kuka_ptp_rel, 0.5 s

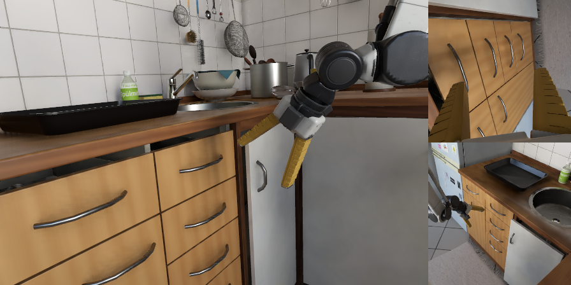R joints 64 47 161 -19 56 -58, 244 -593 767, 0 -62 -79, 0 79 -62, 111. Torso joints 45. Camera 794 -275 950, -75 -63 -20, -63 78 -7

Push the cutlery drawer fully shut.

END
